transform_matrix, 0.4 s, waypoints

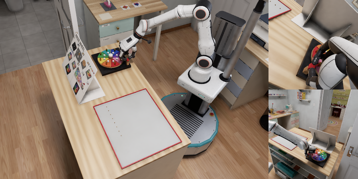R 345 -482 69, 4 -1 -100, 91 -42 4, 3, tips 25 48 154, 27 81 156, 10 64 89, -14 61 79, -31 60 72. Base. Camera 1360 394 1267, -52 -40 -75, -65 75 5
matrix: 0.418 0.907 0.043 0.345 0.908 -0.418 -0.010 -0.482 0.009 0.044 -0.999 0.069; gripper: 0.003; thumb: 0.025 0.048 0.154; index: 0.027 0.081 0.156; middle: 0.010 0.064 0.089; ring: -0.014 0.061 0.079; little: -0.031 0.060 0.072
base: 0.000 0.000 0.000

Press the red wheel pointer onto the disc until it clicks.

matrix: 0.418 0.908 0.042 0.344 0.909 -0.417 -0.010 -0.482 0.008 0.043 -0.999 0.071; gripper: 0.000; thumb: 0.028 0.063 0.148; index: 0.028 0.068 0.150; little: -0.030 0.059 0.072
